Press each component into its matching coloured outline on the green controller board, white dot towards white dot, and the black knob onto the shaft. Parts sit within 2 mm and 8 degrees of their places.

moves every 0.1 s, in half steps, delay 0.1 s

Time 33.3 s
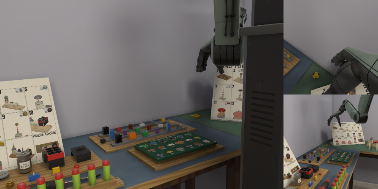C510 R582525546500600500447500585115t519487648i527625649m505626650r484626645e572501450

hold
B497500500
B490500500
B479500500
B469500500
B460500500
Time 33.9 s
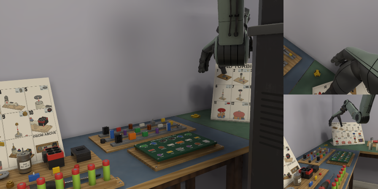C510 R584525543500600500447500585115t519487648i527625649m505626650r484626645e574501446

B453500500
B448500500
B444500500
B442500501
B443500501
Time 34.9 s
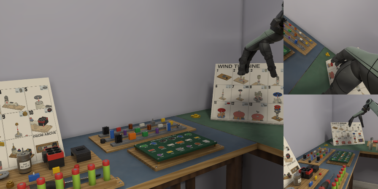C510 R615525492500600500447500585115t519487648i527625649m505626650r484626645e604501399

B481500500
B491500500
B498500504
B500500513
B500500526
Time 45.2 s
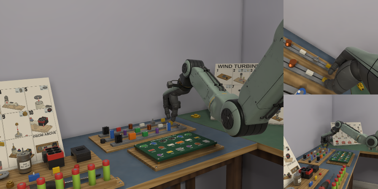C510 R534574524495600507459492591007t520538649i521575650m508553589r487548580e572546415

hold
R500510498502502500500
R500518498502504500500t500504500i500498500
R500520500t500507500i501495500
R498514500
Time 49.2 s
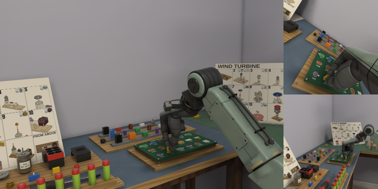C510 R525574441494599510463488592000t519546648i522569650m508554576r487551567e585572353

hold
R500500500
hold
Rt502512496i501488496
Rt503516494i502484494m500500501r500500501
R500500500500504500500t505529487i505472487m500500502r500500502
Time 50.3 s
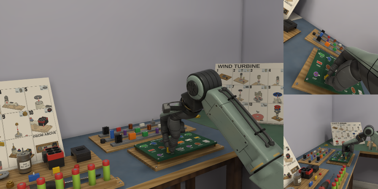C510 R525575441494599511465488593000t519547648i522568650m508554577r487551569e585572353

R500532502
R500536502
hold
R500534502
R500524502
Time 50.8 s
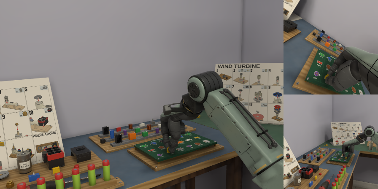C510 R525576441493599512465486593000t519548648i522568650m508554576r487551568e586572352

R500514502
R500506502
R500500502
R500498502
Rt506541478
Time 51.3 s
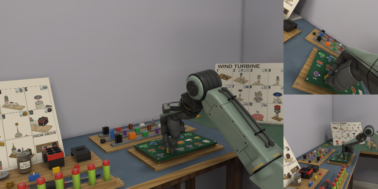C510 R525575441494599510465488593000t519547648i522568650m508554576r487551568e585572353

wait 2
Rt503522491i504479491
R500500500t501500500i500499500
Rt500499500i499500500
Ri499500500
Rt500500499i500500499
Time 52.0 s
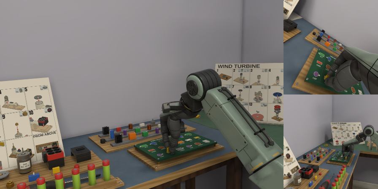C510 R525575441494599510465488593000t519545648i522570650m508554576r487551568e585572353

Ri500501499
Rt500497499i499504499
Rt500496500i499504500
Rt500497500
Rt500497501i500501501m500498504r500498505
Ri500499501m500497506r500497508
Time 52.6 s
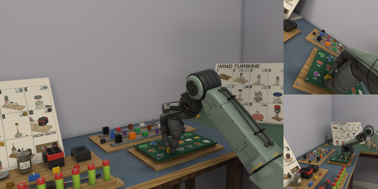C510 R525575441494599510465488593004t519541648i521574649m508554576r487551568e585572353

Rm500499508r500497508
R500496500i500499500r500499505
R500488500t501499501m500501504
R494478506t501499500m500500503r500501502
R483466517m500500503
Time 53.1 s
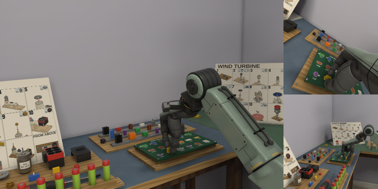C510 R525574441494599510465488593005t519539649i521573650m508552585r487548577e585572353

R466464534t500497500i499503500m500500503r500500502
R445468553498498500500t500495500i499505500m500501502
R430476566
R426484572498496498500
R424490572
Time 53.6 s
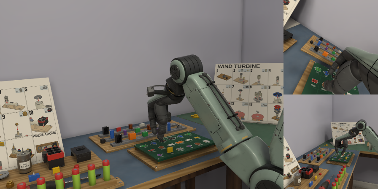C510 R513566452494599509464489593011t519534649i520578650m508553589r487548580e572569370

R421494573500496500500
R421498573500496500500
R423500576500496500500
R423504574
R423506574500498500500
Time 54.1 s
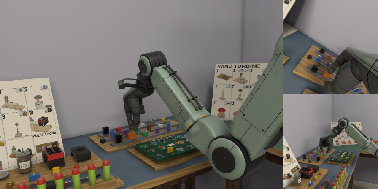C510 R492565473496600507460492592012t519534649i520578650m508553589r487548580e555558388

R424508572500496500500
R426508572
R430512566502498502500
R439514556502498502500
R453514543502498502500
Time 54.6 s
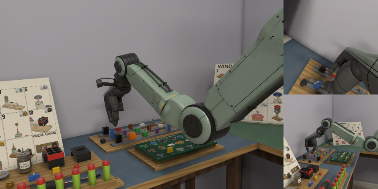C510 R471567492497600505458494591012t519534649i520578650m508553589r487548580e542543403

R472516526
R487514513
R496510504
hold
R502502500
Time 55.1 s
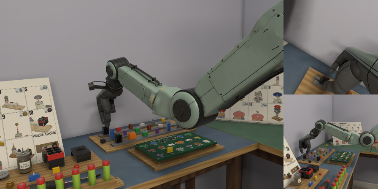C510 R464570499496600505457494590012t519534649i520578650m508553589r487548580e537537408

hold
hold
R500512500
R500524500500498498500t500502500i500497500
R500526500t500505500i501494500
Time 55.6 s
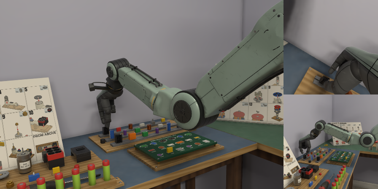C510 R464571499496600506457493590012t519534649i520578650m508553589r487548580e538537408

R500518500t500505500i501494500
R500508500t500504500i501494500
R500502500t500504500i501494500
Rt500499500i500498500
Rt501505499i501495498m500500499r500500499
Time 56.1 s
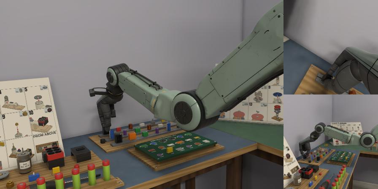C510 R464575499497600506456493590004t519538649i521571651m508553589r487548580e538538407

R500494500t501510497i501490496m500499496r500500496
R502484498t501513496i502488496
R516472493m500500496r500500496
R535466486t501513496i502488496m500500496r500500497
R558468475m500500496r500500497
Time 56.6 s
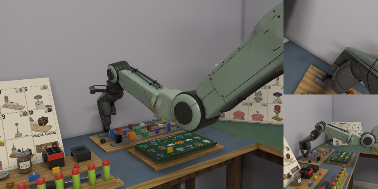C510 R466572499497600506456493590002t520540648i522570650m508552585r487548575e539538407

R578474467m500500496r500501497
R592482461
R596486462m500500496r500501497
R599492460498500500500
R597494460m500501497r500501497
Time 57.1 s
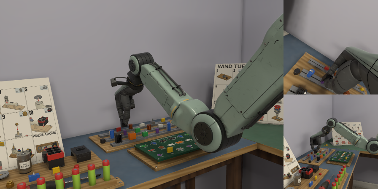C510 R484565491496600507457492590002t519540648i522570650m508552580r487549571e551551400

R599498460
R599502460
R599506458m500501499r500501499
R595508460
R582514467
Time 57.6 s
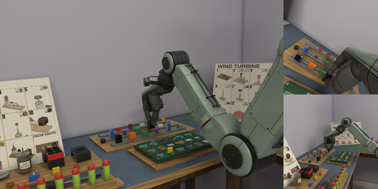C510 R514565479496600507457492590002t519540648i522570650m508554576r487551568e566561389

R568518472
R543522483
R519522491
R506514498
hold
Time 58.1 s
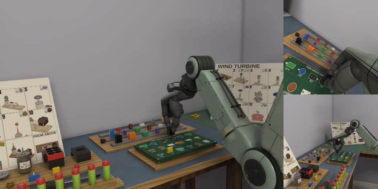C510 R529569472496600506457493590003t519540648i522570650m509554576r487551567e575566380

hold
hold
R500502500
R500506500500502498500
R500506502
R500506500
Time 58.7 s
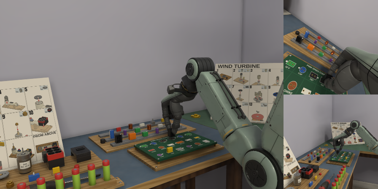C510 R529571472497600506457494590003t519540648i522570650m509554576r487551567e575566380

R500506500
R500506500
hold
hold
hold
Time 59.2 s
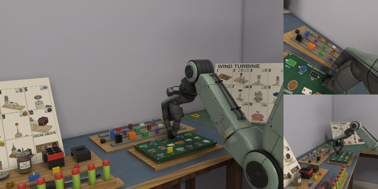C510 R529572472497600506457494590003t519540648i522570650m509554576r487551567e575567379

R500500500t503522492i504477491m500499502r500500501
R500502500t505536484i507464482
R500508500t506541480i508459477m500500501
R500512500t506541480m500501499
R500520498i508459477r500500499
R500528500
R500532500
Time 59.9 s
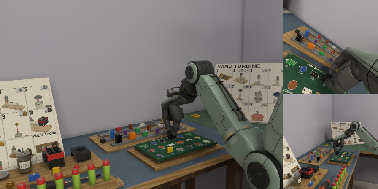C510 R529573472497600507457493590001t519542648i522569650m509554576r487551568e576567379

R500534500
R500536502
R500534502
R500524502
R500512502
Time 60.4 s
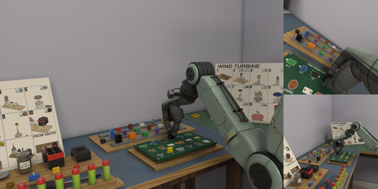C510 R529573472496600508457492590001t519542647i522569650m509554576r487551567e576567378

R500504502
R500498500
R500498500
hold
R500498500
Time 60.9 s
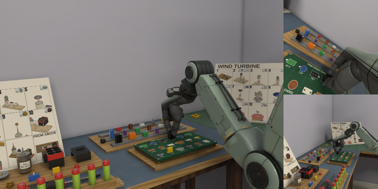C510 R529573472497600506457493590001t519541648i522569650m509554576r487551567e575567379

hold
Rt504532487i506468484
Rt501511497i502488496
R500500500t500499500i500501500
hold
Ri500501500
Rt500500499
Rt501498500i500502500
Rt501495500i499506499m500499503r500499503
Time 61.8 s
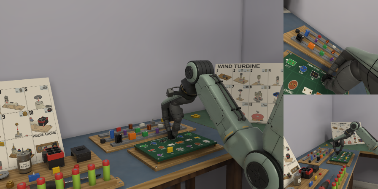C510 R529573472497600506457494590005t519538648i522572650m509554576r487551567e575567379

Ri499507499m500499504r500497507
Rt500498501i499504500m500499508r500497508
Rm499500506r500499507
Rm499501505r500500505
Rm500500503
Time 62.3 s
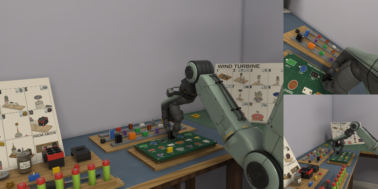C510 R529573472497600506457494590012t520534649i521578650m508553584r487548577e575567379

Rm500500503r500500502
R500498500
R500492500m500500502
R500482500
R498466504m500499502
R493456514
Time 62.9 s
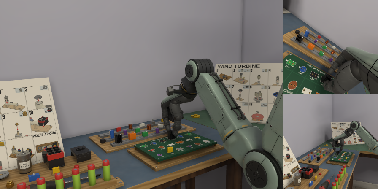C510 R529571472497600506457494590012t520535649i521578650m508553588r487548579e575566380

R482460537
R468472560500500502500
R461496576
R459524578
R466538566
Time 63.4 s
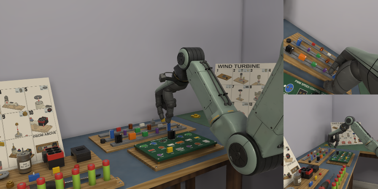C510 R523563485497600506457494590011t520535649i521578650m508552590r487548579e569560393

R475538549
R484532529
R493526514504502502500
R498516504
hold
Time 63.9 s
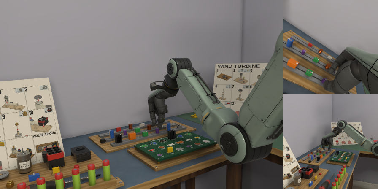C510 R517572496496600506458493590011t520535649i521578650m508552590r487548579e567557398

hold
R500512500
R500524500t500503500i500498500
R500524498t500506500i500495500
R500516500i500495500
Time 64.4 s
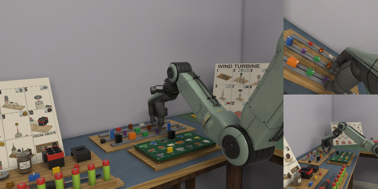C510 R517574497496600507458492590011t520535649i521578650m508552590r487548579e567558397

R500508500t500505500i501495500
Rt500505500i501495500
Rt500505500i501495500
R500498500t500502499i500498499
R500492500t500507497i500494497m500500498r500500499
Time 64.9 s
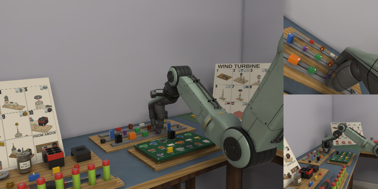C510 R517577496496600507458492590001t520542649i522571651m508552590r487548579e568559396

R500484498t501512496i501489496m500499496r500500496
R504468492t501513496i502488496
R511456481t502512496m500500496r500500496
R523454457500502500500m500500496r500500497
R536458436498504500500m500500496r500500497
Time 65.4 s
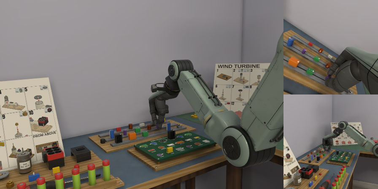C510 R518571494496600507458492590000t519543648i522570650m508552586r487548575e567558396

R543466422498506500500m500500496r500501497
R547476415498508498500
R549488411498510498500m500500496r500501497
R549496411498510500500
R549508411498508498500m500501497r500501497
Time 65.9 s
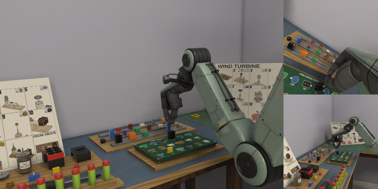C510 R528562476496600508463491593000t519543648i522570650m508552580r487549571e573565384

R547520415498508498500
R538532432
R527540452498502500500m500501499r500501499
R516540473
R507530490
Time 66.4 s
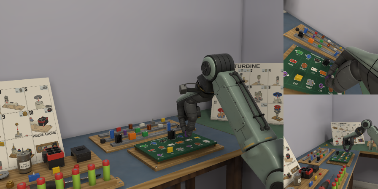C510 R541568453496600508470491595000t519543648i522570650m508553577r487551568e582571363

R500516498498500498500
hold
R500500500
hold
hold
R500504500502498502500
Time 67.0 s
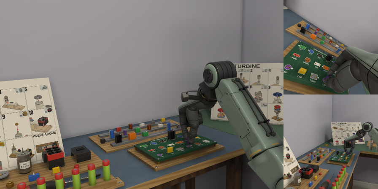C510 R542572452497600507470492595000t519543648i522570650m508554576r487551567e583571359

R500508498504496504500
R502508498
R502508498
R500506500
R498506500
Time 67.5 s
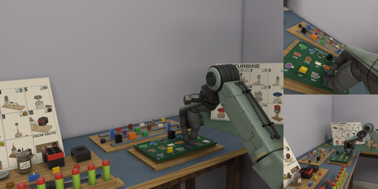C510 R542574452495600509468490594000t519543648i522570650m508554576r487551567e585572357

hold
R500502500500498500500
hold
hold
Rt502509498i501492498
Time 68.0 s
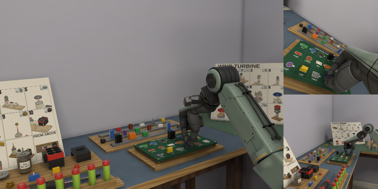C510 R542575452495600509467490594000t519543648i522570650m508554576r487551567e585572356

Rt501503499i501497499
Rt500499500i500501500
hold
Rt500499500
Ri500501500
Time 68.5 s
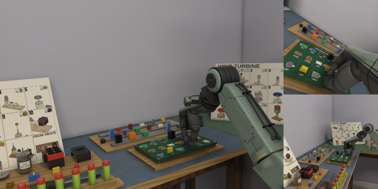C510 R542575452495600509468490594002t519542648i522571650m508554576r487551567e585572356

Rt500497500i499503500
Ri499503500
Rt500497500m500500502r500499502
Rm500501505r500498506
Ri500501500m500499505r500497508
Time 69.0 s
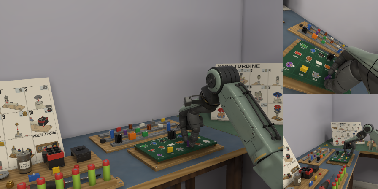C510 R542575452495600509468490594007t519538648i521574650m508554576r487551568e585572356

Rt501499500m500499508r500498508
R500496500m500499507r500500506
R502480498500502500500m499501504r500500504
R502468498500502502500t500501500i500499500m499500504
R504476496t500504500i500496500
